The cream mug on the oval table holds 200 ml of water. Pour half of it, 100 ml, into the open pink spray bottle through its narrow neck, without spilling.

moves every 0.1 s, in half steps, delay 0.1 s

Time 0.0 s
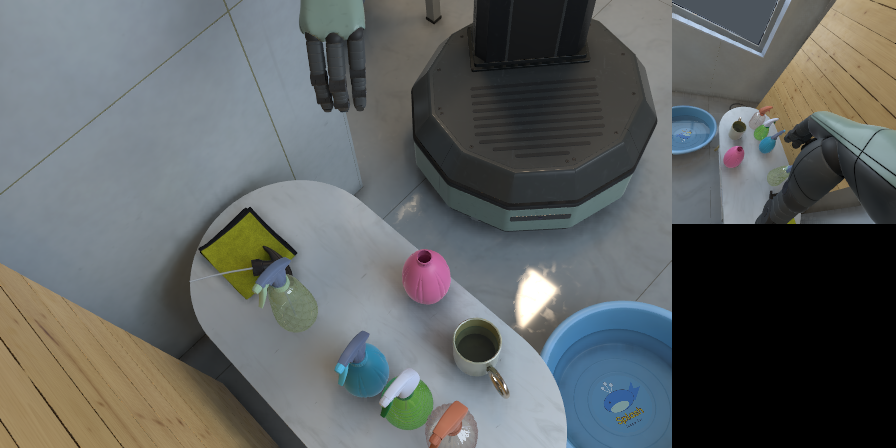C562 R481682407500600500498500400115t519487648i527625649m505626650r484626645e532684468

hold
R502502499498502499500
R505504495497506497500
R511508488493514496500
R520512480487522493500
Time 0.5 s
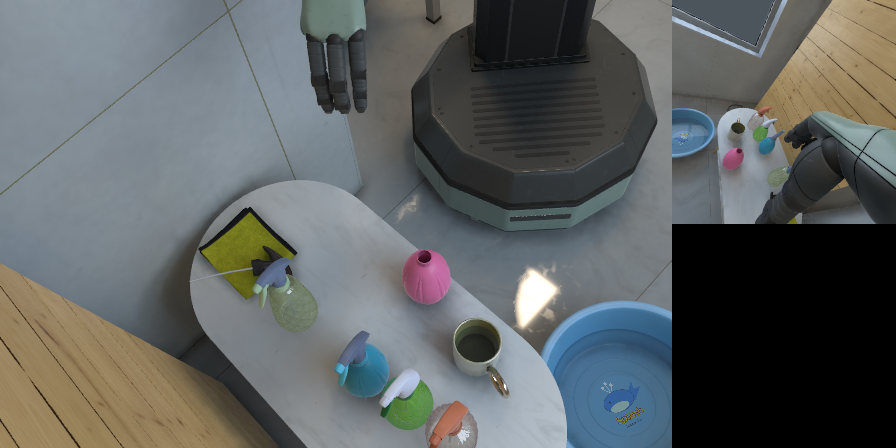C562 R482683406501600498494498400115t519487648i527625649m505626650r484626645e533684468

R527518474486526492500
R530520471484528492500
R530520471482530489500
R530522473482532489500
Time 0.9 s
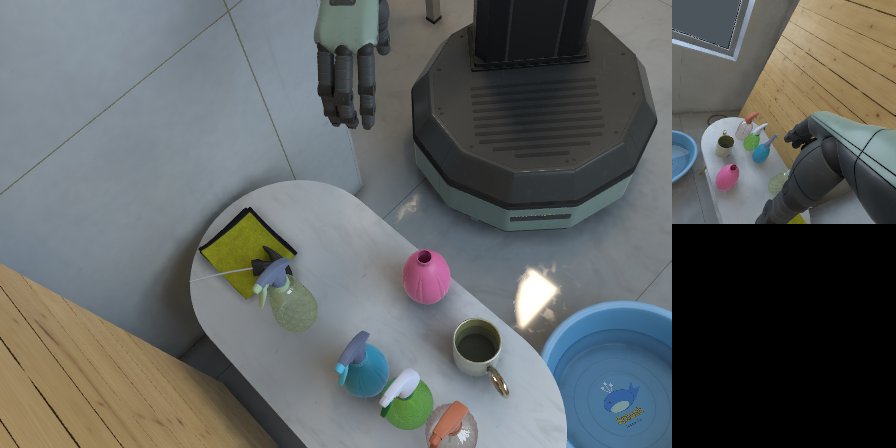C562 R488687400507599486474488404115t519487648i527625649m505626650r484626645e543688472

R530522471482532491500
R532522471480532491500
R532520471480532489500
R532522471482530489500
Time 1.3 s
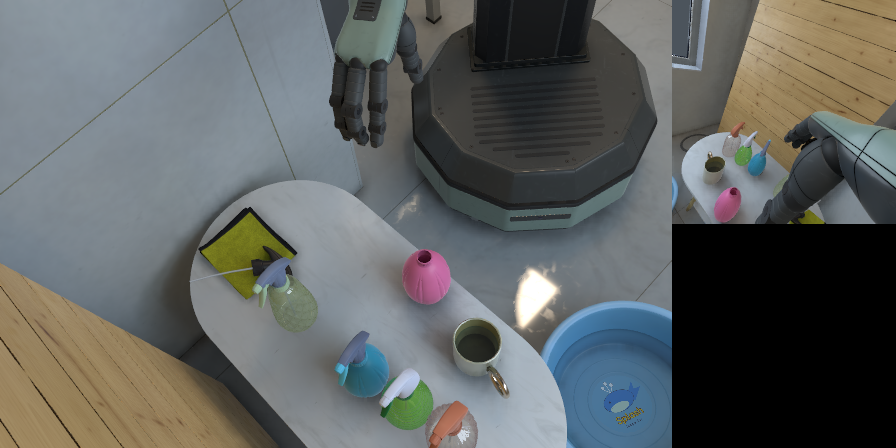C562 R495692393509595470450479416115t519487648i527625649m505626650r484626645e556692479

R530522471482530491500
R532522471482532491500
R532522471482532491500
R532522471480532491500
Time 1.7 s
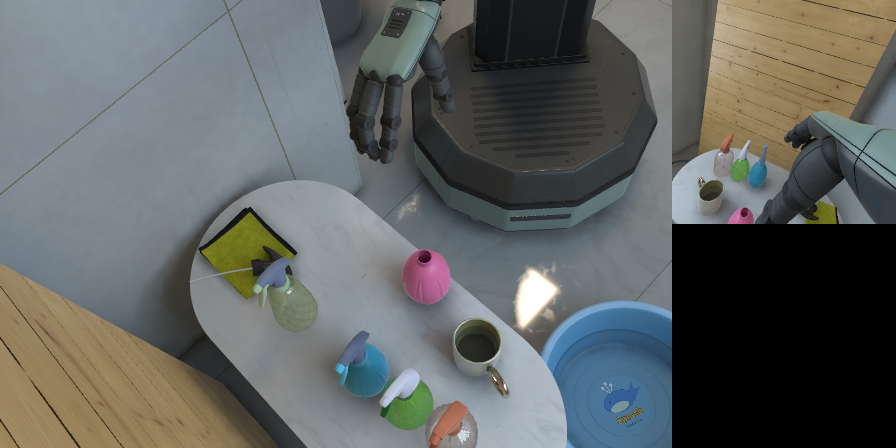C562 R502696385508590456430474434115t519487648i527625649m505626650r484626645e568693487

R532524471482530489500
R532524471482530489500
R530522471482530489500
R530520473484528492500
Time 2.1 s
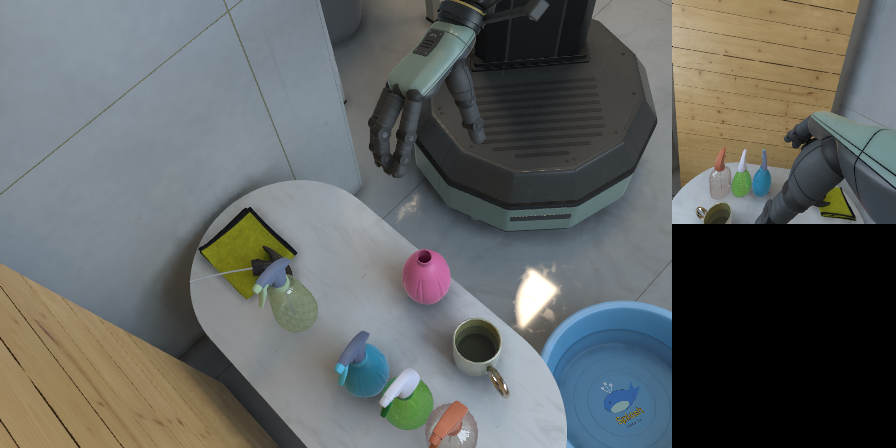C562 R508701378503582443414473456115t519487648i527625649m505626650r484626645e574693495

R530518473484526492500
R530520473484526490500
R530520473484528490500
R530520473484528490500
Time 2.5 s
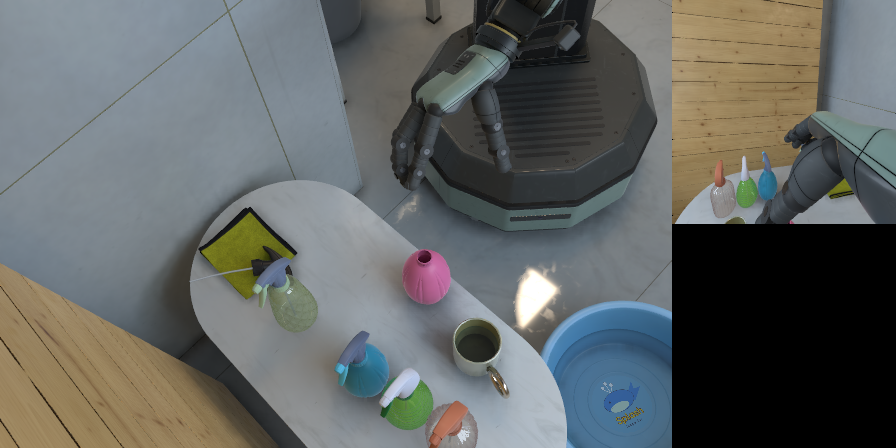C562 R515705372495575434406475478115t519487648i527625649m505626650r484626645e574692498

R530520473484528490500
R530520471484528490500
R531520467482530489500
R533522467482532489500
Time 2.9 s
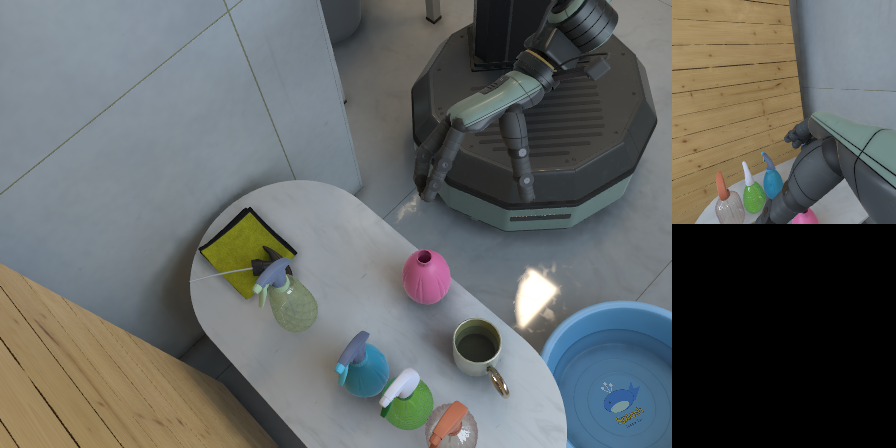C562 R521709365485567427402481503115t519487648i527625649m505626650r484626645e571693494

R535522468482530489500
R533522467483530487500
R533522467485530488500
R530520471486526490500
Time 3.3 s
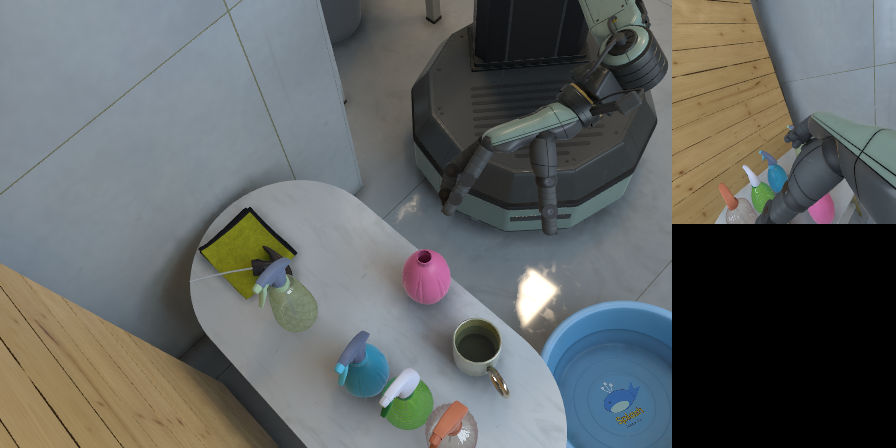C562 R528713358471558424405491529115t519487648i527625649m505626650r484626645e570693483

R525516474488522491500
R517512482491518494500
R511508488495510495500
R505504495497504497500
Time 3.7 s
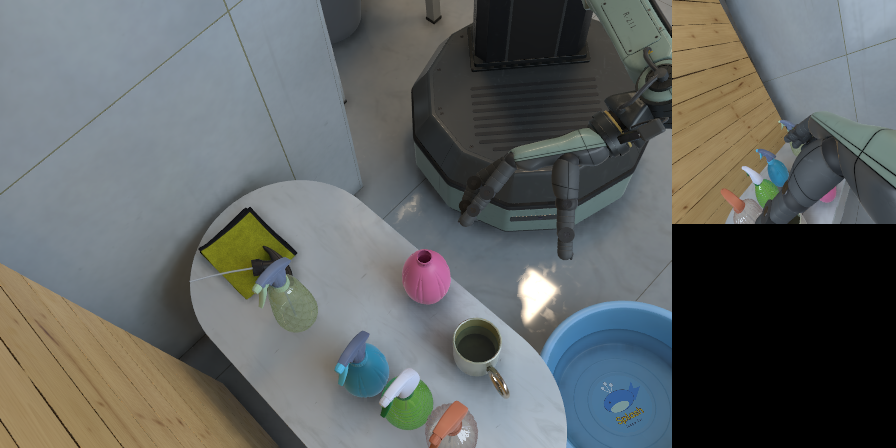C562 R532716353462553424410499544115t519487648i527625649m505626650r484626645e572692471

hold
hold
hold
R500504500
R500512500e501512498
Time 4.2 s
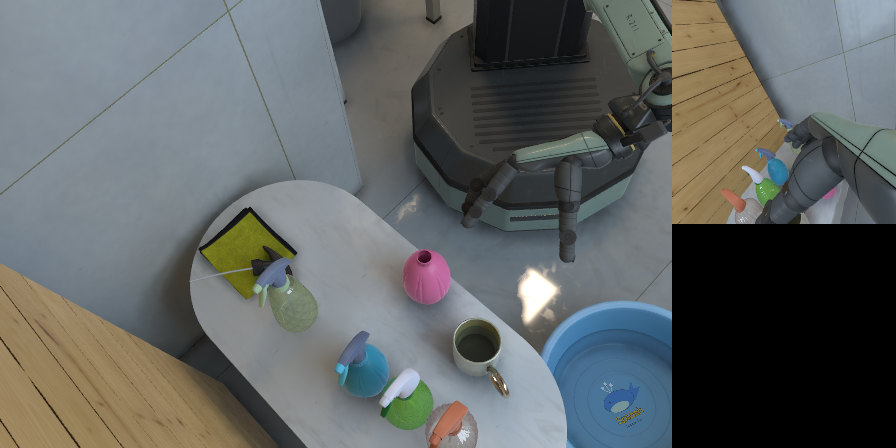C562 R533717353462552424411500545115t519487648i527625649m505626650r484626645e572691470

R500522500e501526498
R500532500e501536498
R500542500e500540500
R500550500e500542500
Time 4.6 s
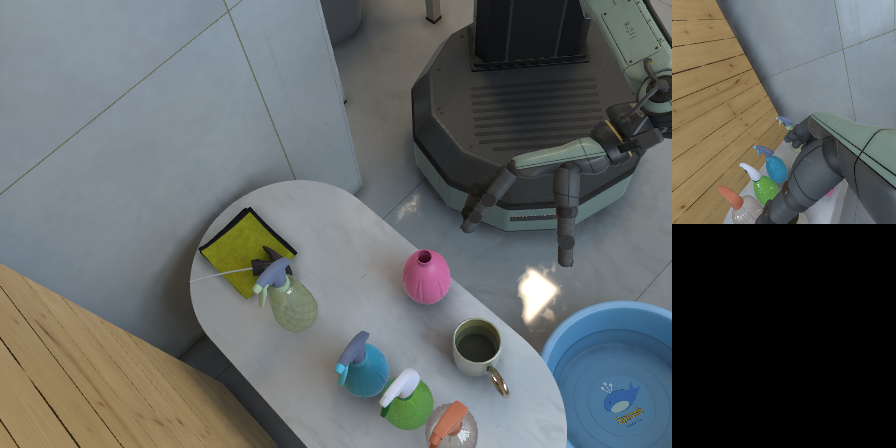C562 R533721353462553424411500545115t519487648i527625649m505626650r484626645e572696470

R500552500e501542498
R500546500e501542498
R500540500e500542500
R500540500e500542500
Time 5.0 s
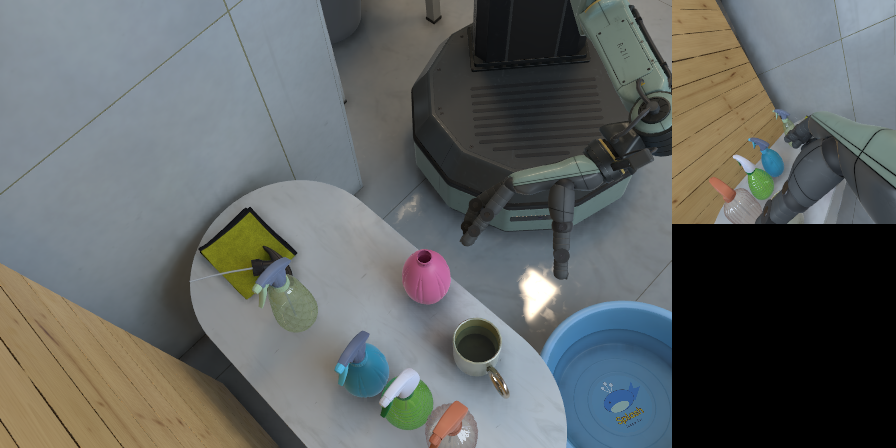C562 R533732353462553424411500545115t519487648i527625649m505626650r484626645e572705470

R500542500e501542498
R500542500e501542498
R500542500e500542500
R500542500e500542500
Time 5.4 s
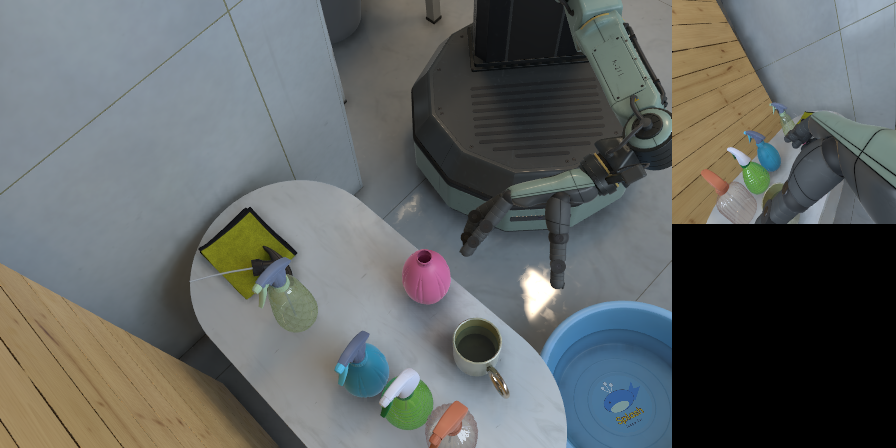C562 R533742353462553424411500545115t519487648i527625649m505626650r484626645e572715470

R500542500e500540500
R500538500e500540500
R500538500e500540500
R500538500e500540500
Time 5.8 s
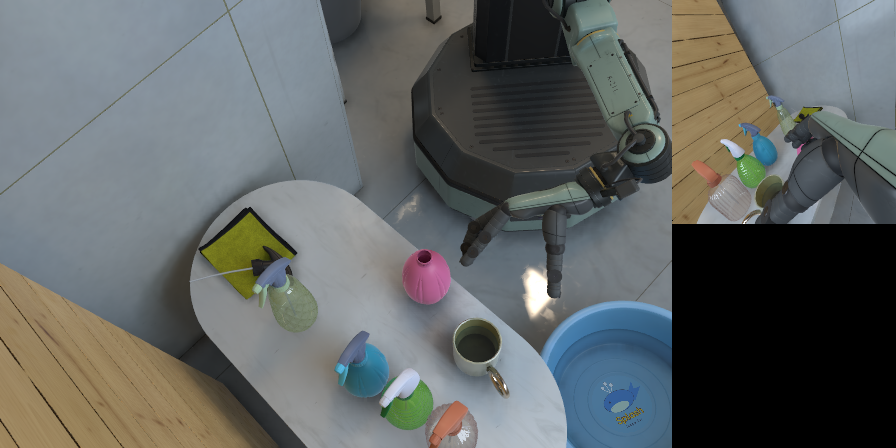C562 R533752353462553424411500545115t519487648i527625649m505626650r484626645e572726470

R500538500e500540500
R500540500e500540500
R500540500e500540500
R500536500e500540500
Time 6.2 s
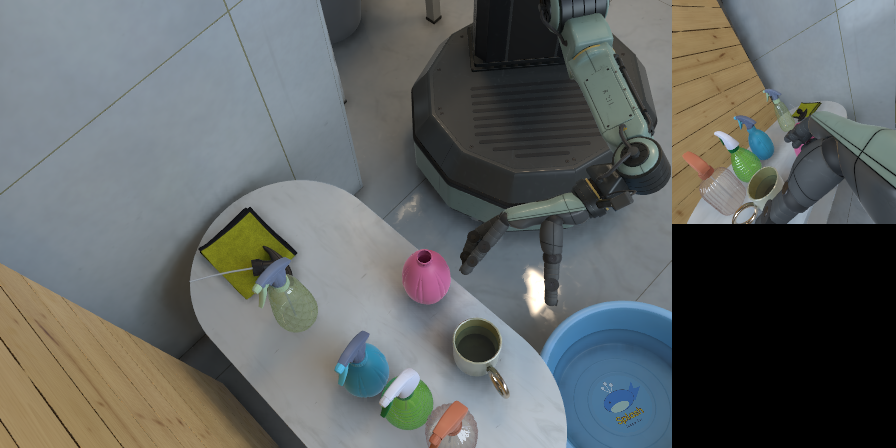C562 R533760353462553424411500545115t519487648i527625649m505626650r484626645e572733470

R500528500e500540500
R500520500e500530500
Re500514500
hold
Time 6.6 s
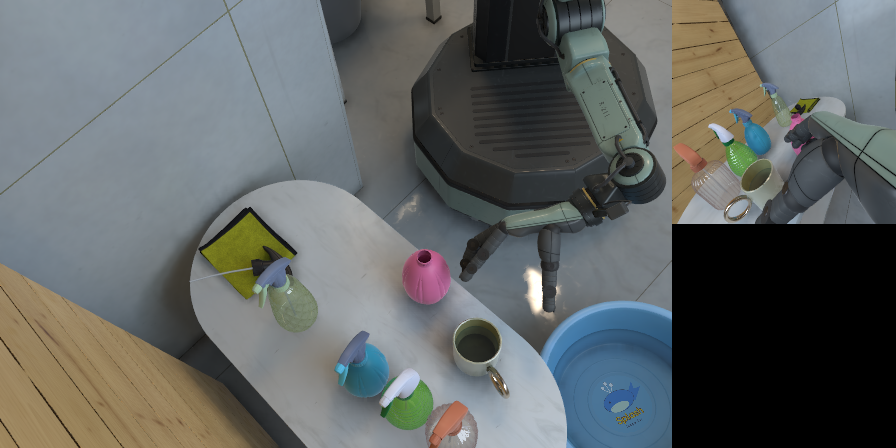C562 R533766353462553424411500545115t519487648i527625649m505626650r484626645e572741470

hold
hold
hold
R497506495
R491512487t500502501i500498501m500498500r500498500
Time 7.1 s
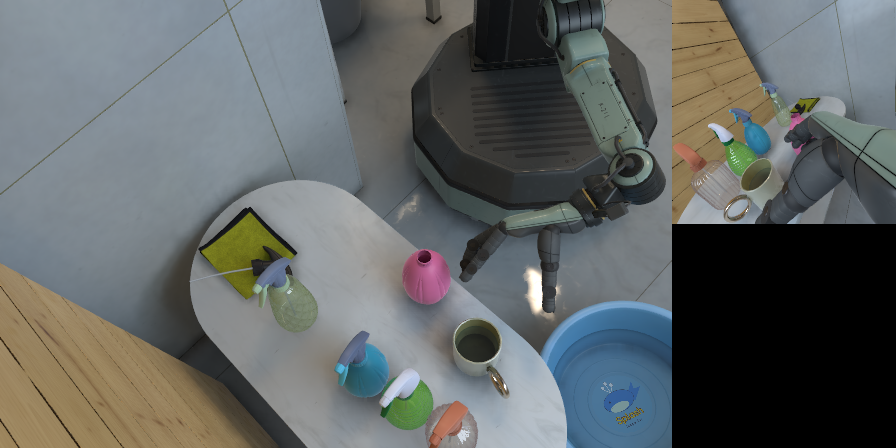C562 R533766353462553424411500545115t519487648i527625649m505626650r484626645e572741470

R484520475t500503501m500499500
R476530467502498499500t500510503i500495502m500497501r500495500
R471536461t500501500i500497500m500497500r500498500
R469540459t500503500i500496500m500495500r500496500
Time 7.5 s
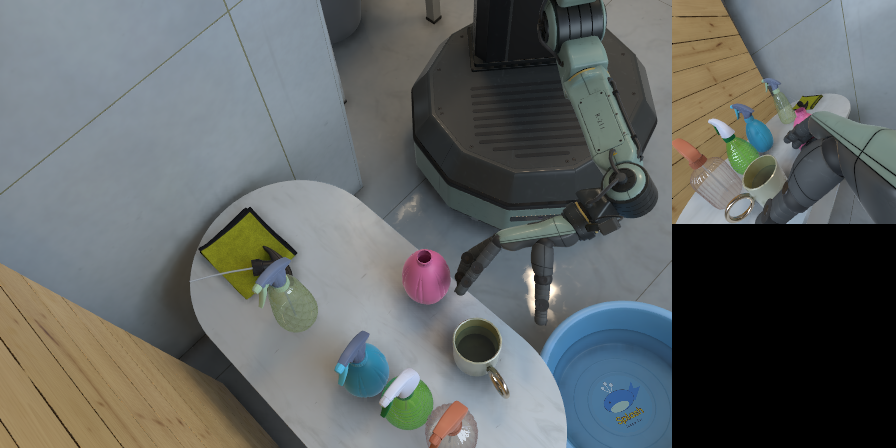C562 R529770348462553424410500544114t519491649i527623650m505624650r484624645e572740465

R469540459t500501499i500499499r500496500
R471536461t500504500i500502498m500495500r500495500
R475530469t500504500i500504498m500495500r500495500
R481524477t500504500i500503498m500495500r500495500
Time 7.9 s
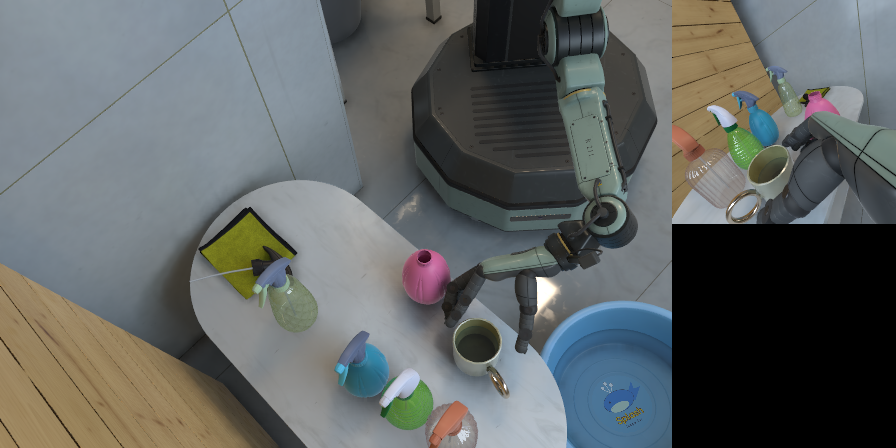C562 R523779339463553424410500544103t520495649i527614652m505619650r484618645e570737455

R490516483t500504500i500510498m500495500r500496500
R494508490t500508501i500504499m500498500r500499500
R497504495t500501500i500508498r500499500
Ri500501499m500499500
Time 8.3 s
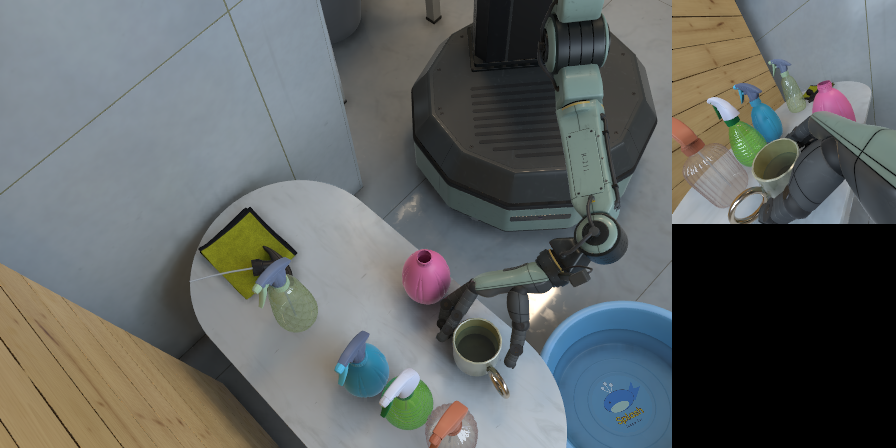C562 R520783335463553424410500544096t520500649i527618651m505613650r484614645e570735450

Ri500498498
Ri500493499
Rt500512501i500498501m500496500r500499500
Rt500503500i500502500m500497500r500497500
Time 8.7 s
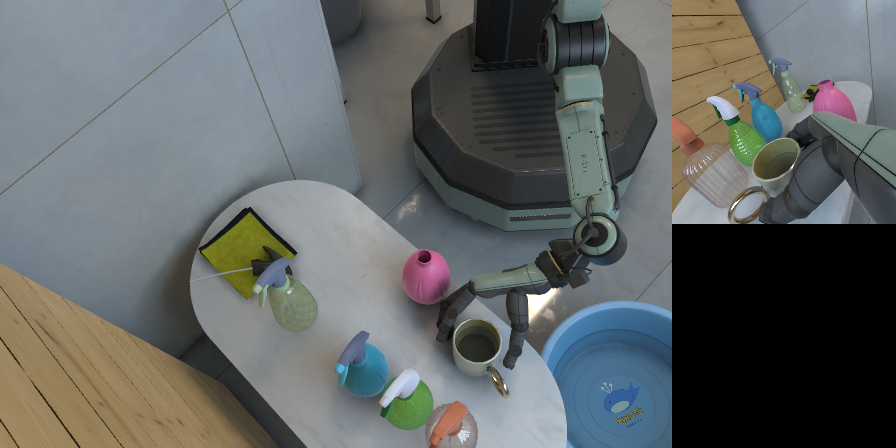C562 R520783334463554424410500544094t519500649i527614650m505612650r484613645e570735449

Rt500503500i500499500m500495500r500495500
Rt500500499i500500499m500495500r500495500
Ri500498499m500495500r500495500
Rt500503500i500497500m500495500r500495500
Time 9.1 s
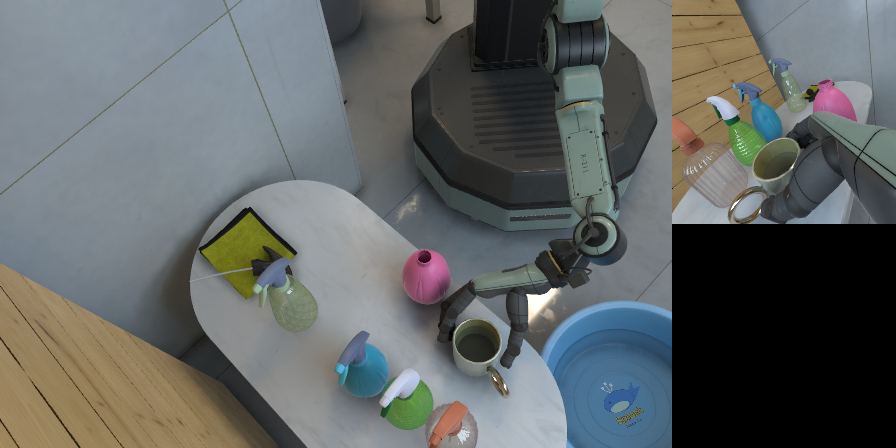C562 R520783334463554424410500544086t519505649i527614650m505607650r484609645e570735449

Rt500504500m500495500r500495500
Rt500505500i500495500m500495500r500495500
Rm499500500r500495500
Rt500504500m500501500r500495500
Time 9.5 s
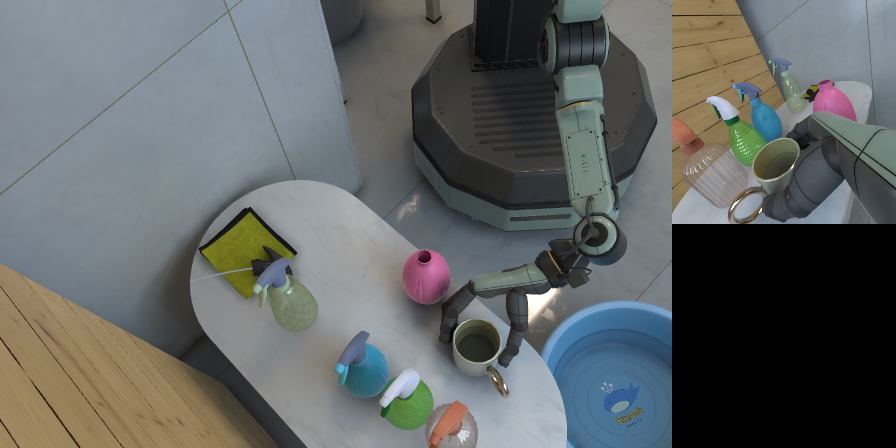C562 R519783334463554424410500544078t520510649i527610650m505603650r484603645e570735449

Rt500499500i501496500r500495500
Ri501496500r500495500
Ri500496500r499500500
Ri500495500r500501500
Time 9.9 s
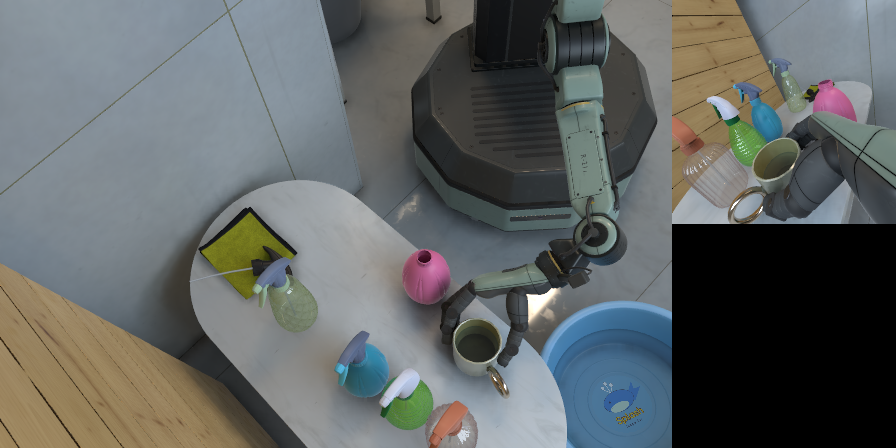C562 R519783334463554424410500544075t520509649i527604650m505604650r484599645e570735449

R500500500i500495500
Rt500502500i500499500m500499500
Rt501517499i500492500m500495499r500498500
Rt502532496i499484499m500491499r500496500
Rt503539493i499478498m500489498r500495500
Rm500489498r500494499
Rt502539492i500475497m500486498
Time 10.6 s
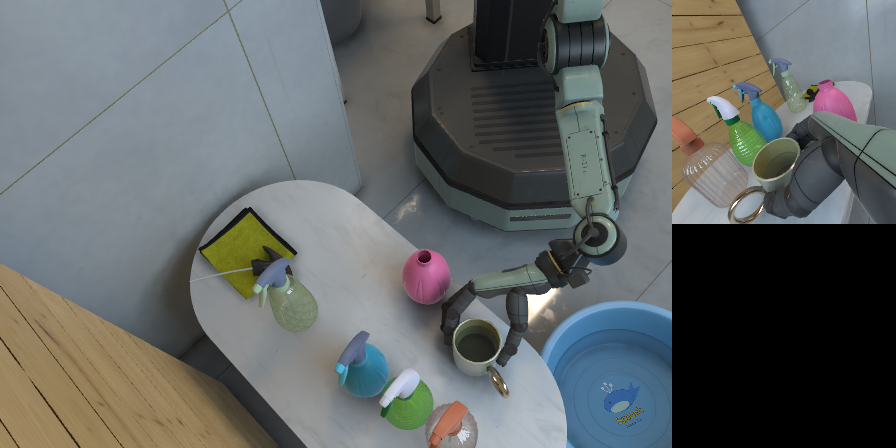C562 R520783334463554424410500544070t520513649i527602650m505603650r484599645e570735449

hold
hold
R500494500
R500488500500502500500
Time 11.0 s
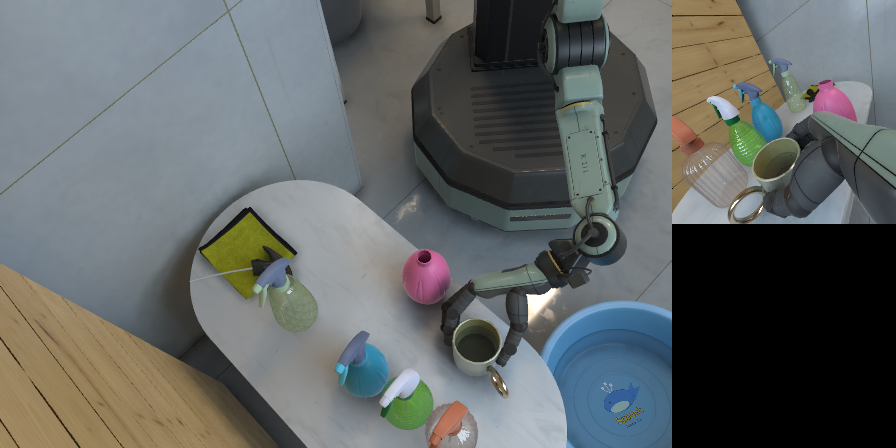C562 R519783334463554424410500544070t520513649i527602650m505602650r484598645e570735449

R500478500
R502466501
R501452502
R501442504
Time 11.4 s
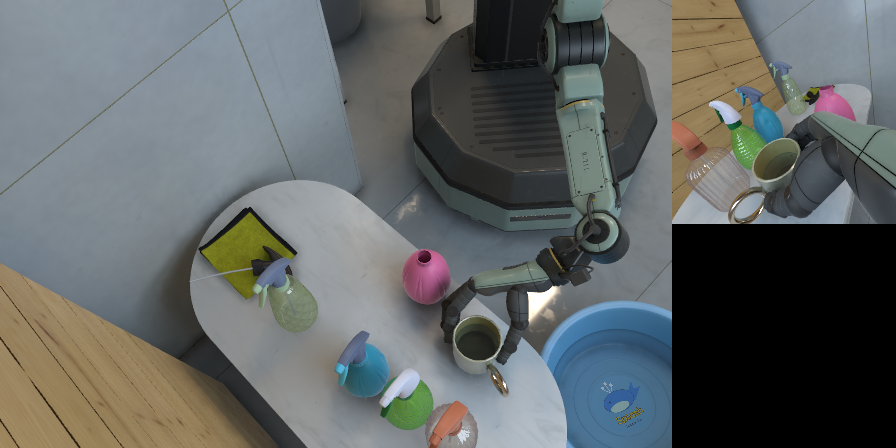C562 R519779334462554425411500545070t519513649i527601650m505602650r484598645e570736450

R502434507
R502430509
R501424513499498502500
R502420517499494502500
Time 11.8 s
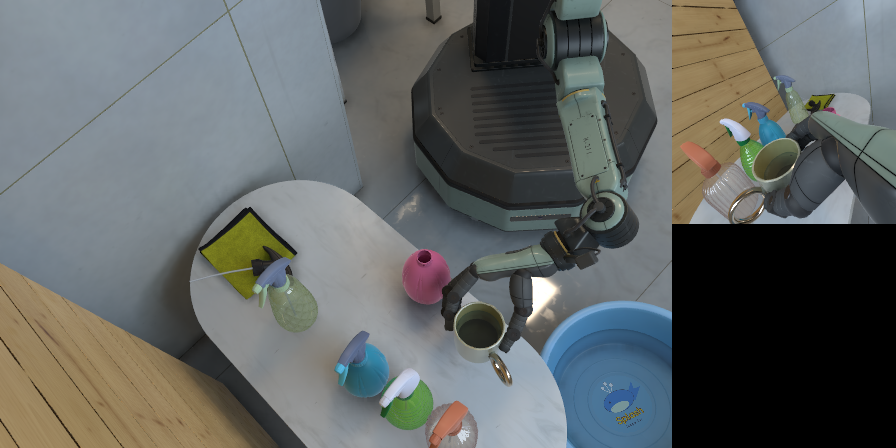C562 R520766336462554425410500545070t519513649i527601650m505602650r484598645e570737453

R502416525498490499500
R497412534498486499500
R492418546499480502500
R488426553499476502500
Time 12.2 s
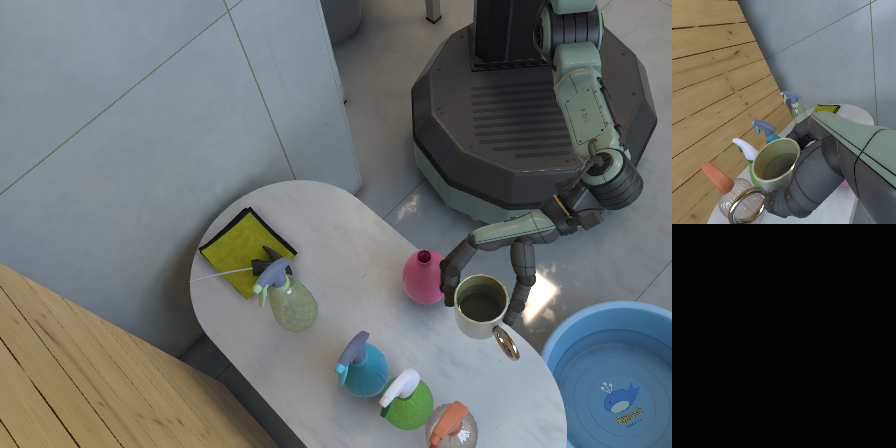C562 R520748341468554422407500538070t519513649i527601650m505602650r484598645e569739460

R485440558498472499500
R482454561498472501500
R478468562501472502500
R476480562506472502500
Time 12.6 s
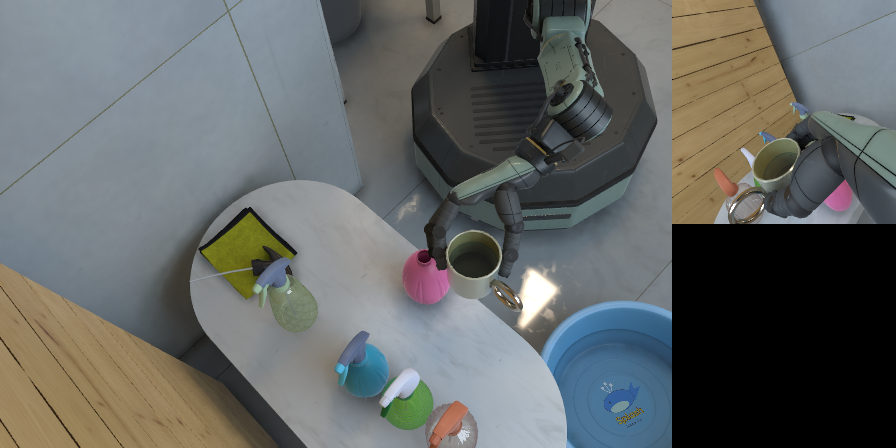C562 R518735354485554417402500518070t519513649i527601650m505602650r484598645e568742476

R472490559510476503500
R471498556514478504500
R471504555517480505500
R470510552522482504500
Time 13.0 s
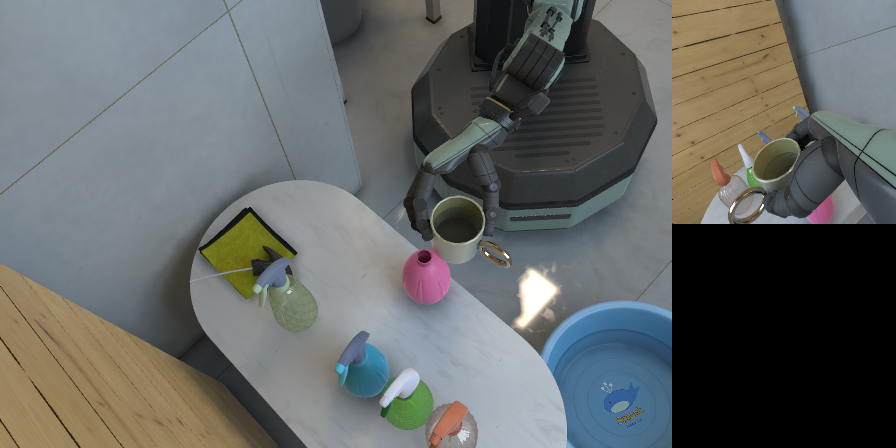C562 R512733368502562421400498496070t519513649i527601650m505602650r484598645e570743488

R468518550524482504500
R467522549524484504500
R465530547524486502500
R464538542526490503500
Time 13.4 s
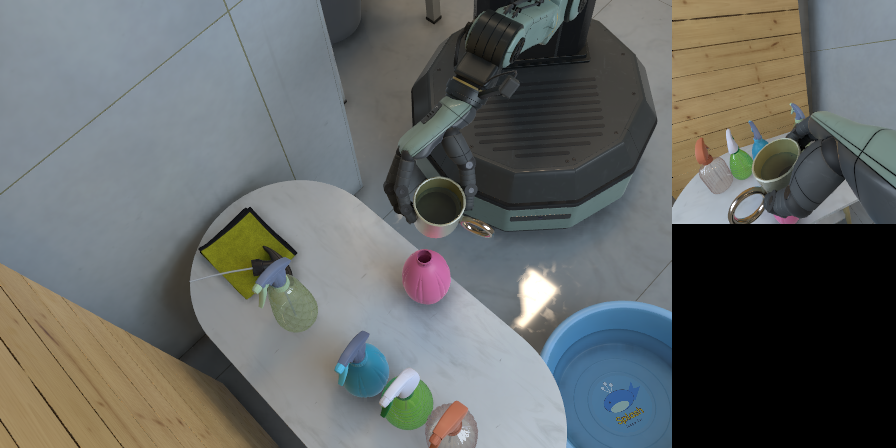C562 R506737378509573432401497483070t519513649i527601650m505602650r484598645e570743488

R466546537526494505500
R468548529522496504500
R474546520516498502500
R481538510510500503500
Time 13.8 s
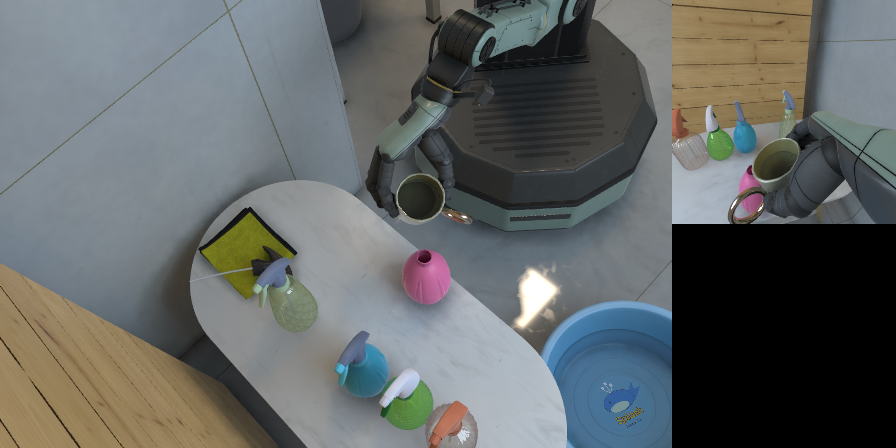C562 R499748387512584447403499476070t519513649i527601650m505602650r484598645e569743487

R489530503
R494522500
R496514501502500501500
R498508501
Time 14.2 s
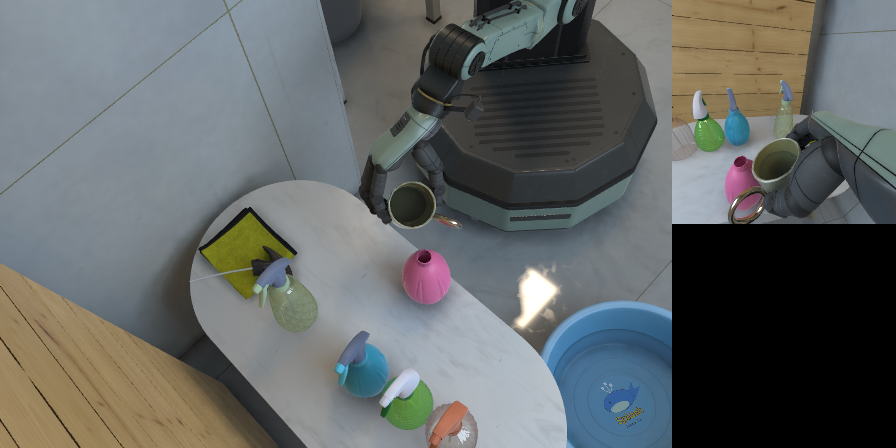C562 R496756388511586451403499476070t519513649i527601650m505602650r484598645e569743488

R498502499
hold
hold
hold
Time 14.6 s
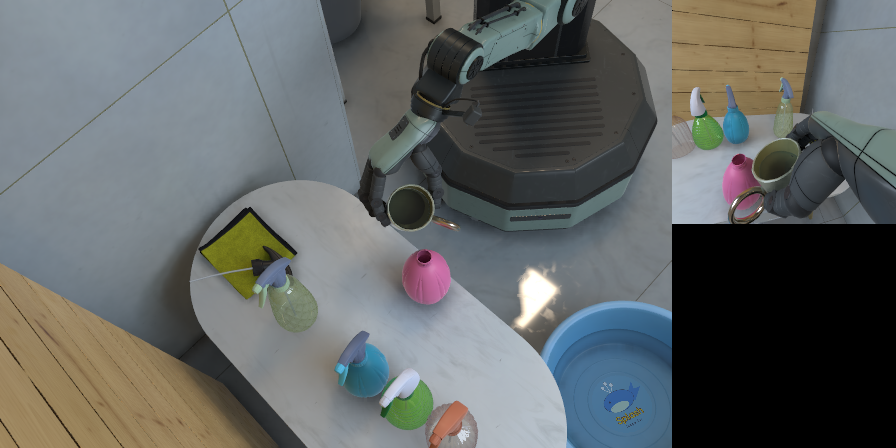C562 R495757388511587452403499476070t519513649i527601650m505602650r484598645e569743487

hold
hold
hold
hold
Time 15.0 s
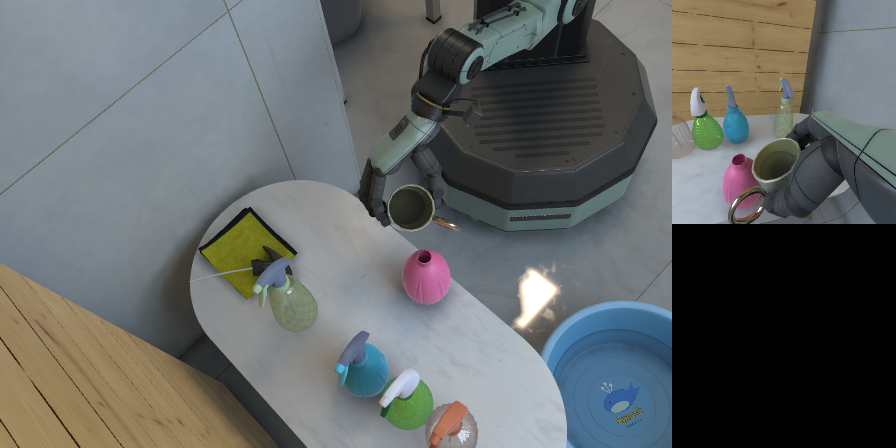C562 R495757388511587452403499476070t519513649i527601650m505602650r484598645e569743487

hold
R501496496
R502498492502500501500
R504498486506500502500
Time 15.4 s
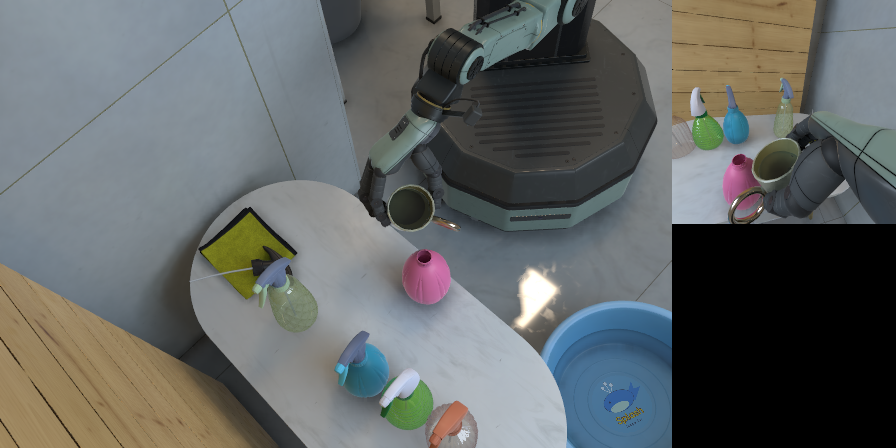C562 R495757388511587452403499476070t519513649i527601650m505602650r484598645e569743487

R505498483510500503500
R505498483512500503500
R504498485512500503500
R504496486512500503500
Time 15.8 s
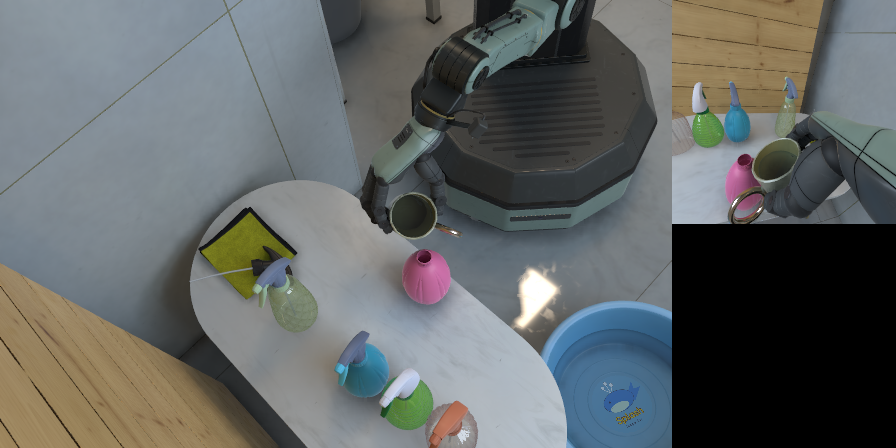C562 R496758385509590457403499476070t519513649i527601650m505602650r484598645e566743484

R504498486512500503500
R504496485510500503500
R505496487508500500500
R503498490
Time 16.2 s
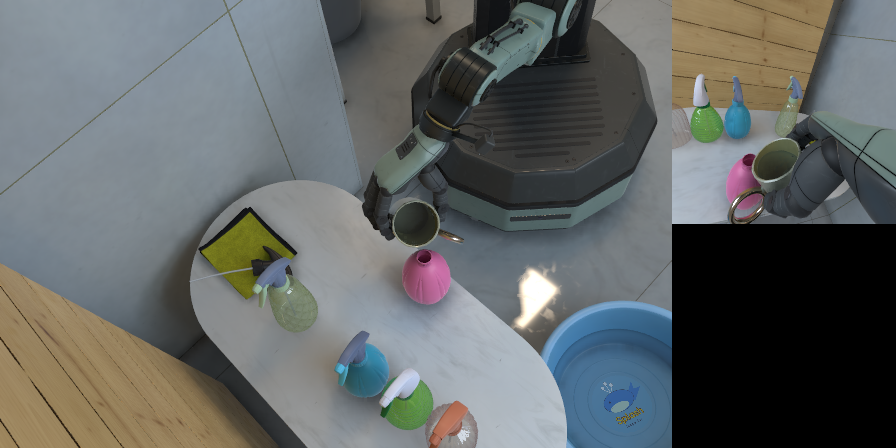C562 R497758381507593465403499476070t519513649i527601650m505602650r484598645e564742479

R502498492
R502498494
hold
hold
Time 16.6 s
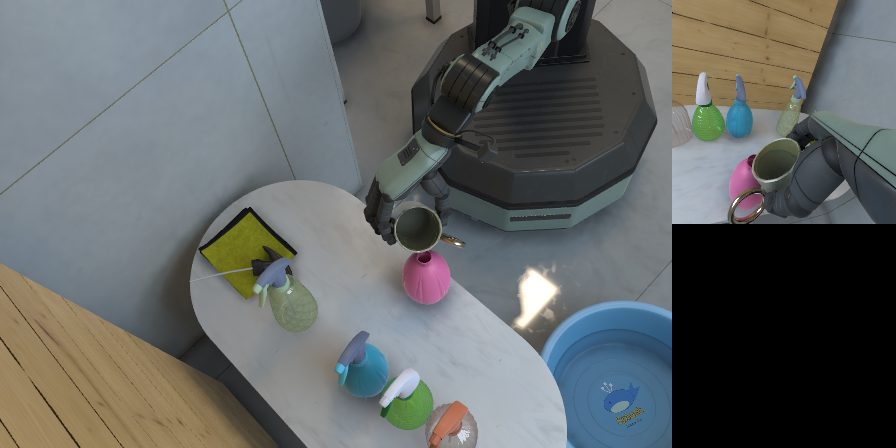C562 R497758380508594467403499476070t519513649i527601650m505602650r484598645e563742477

hold
hold
hold
hold
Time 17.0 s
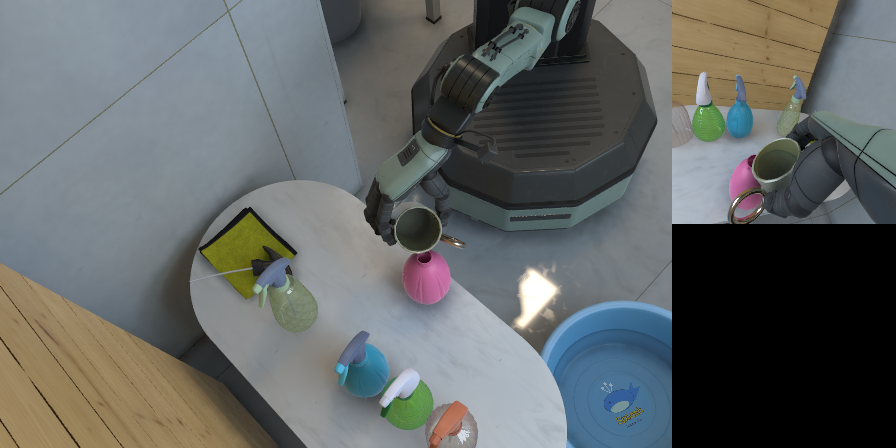C562 R497758380508594466403499476070t519513649i527601650m505602650r484598645e563742477

hold
hold
hold
R501496498506500502500
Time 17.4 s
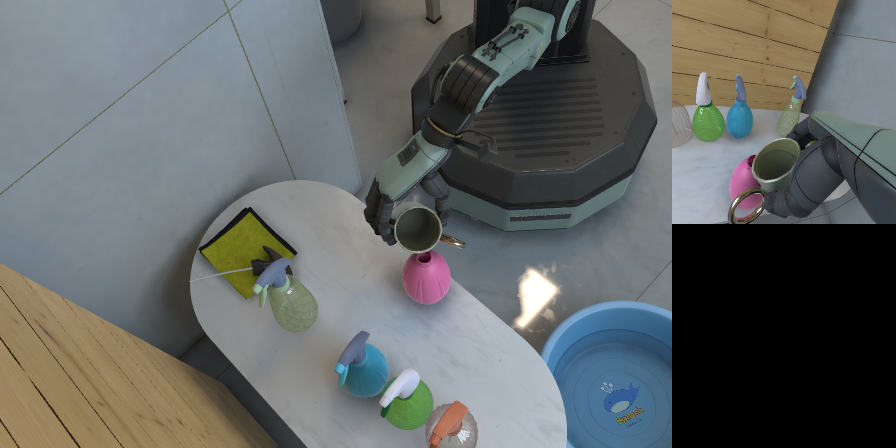C562 R497758380508594466403499476070t519513649i527601650m505602650r484598645e563742477

R501494496514500504500
R501492496515500504500
R501492496514500504500
R502492499510500503500
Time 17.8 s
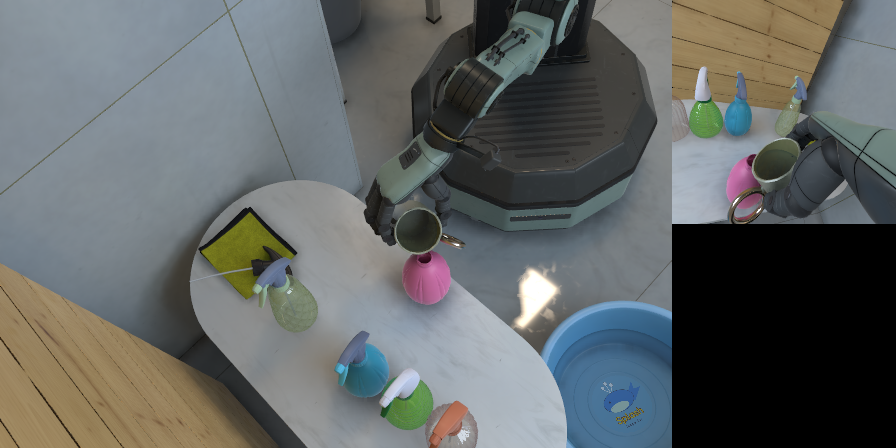C562 R497758379506596474403499476070t519513649i527601650m505602650r484598645e561741473

R501494498
R500496500502500501500
R500496500502498501500
R500496500502498501500
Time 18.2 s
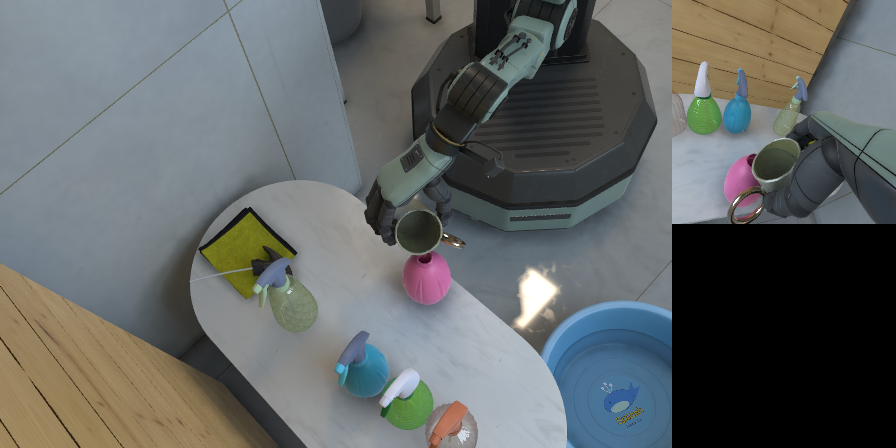C562 R497757379504597478403499476070t519513649i527601650m505602650r484598645e560741471

R500496500502500501500
R502496499504500501500
hold
R500496500502500501500
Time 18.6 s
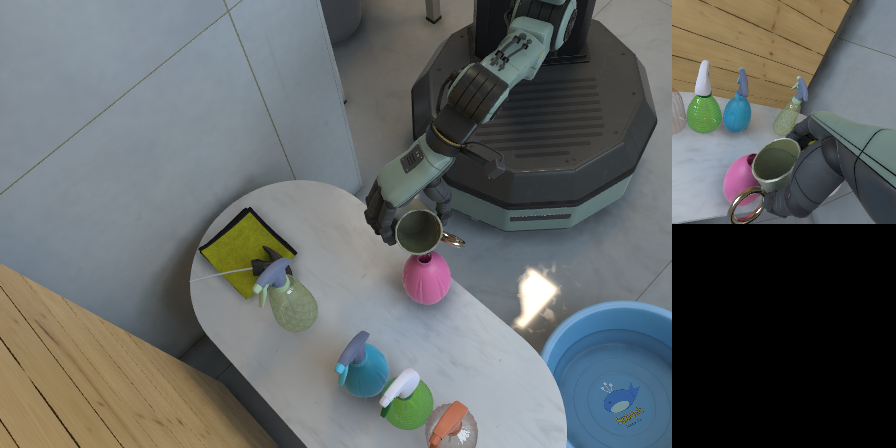C562 R498757379504598480403499476070t519513649i527601650m505602650r484598645e560741470

hold
R500494500502500501500
R501494498504500501500
hold
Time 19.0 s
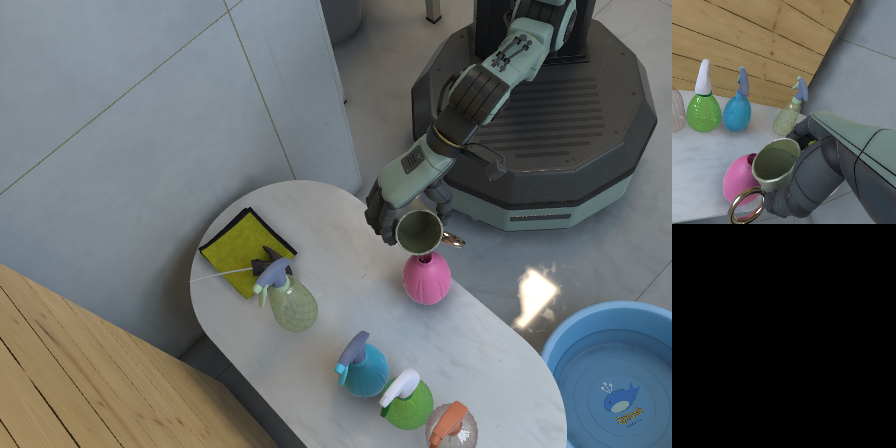C562 R498757379504598481403499476070t519513649i527601650m505602650r484598645e560741469

R500498500502500501500
R499498502502500501500
R500496500504500501500
hold
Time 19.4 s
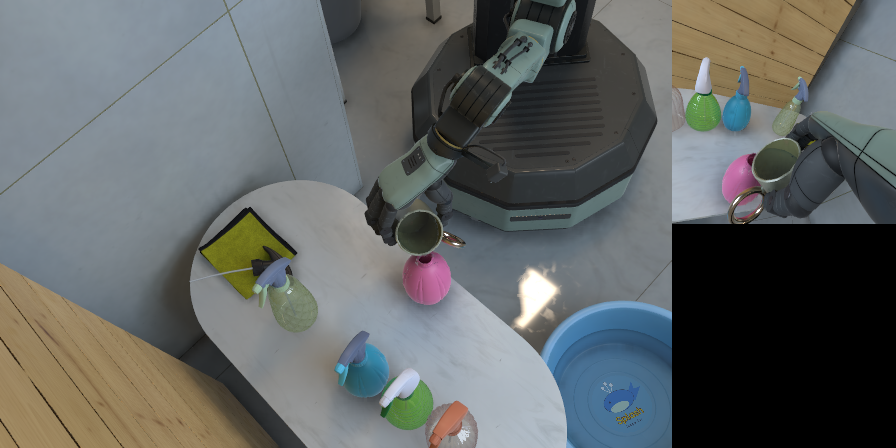C562 R498757379503598483403499476070t519513649i527601650m505602650r484598645e559740468

R500496500502500501500
R502496501502500501500
R502496499502500501500
R501496498504500501500
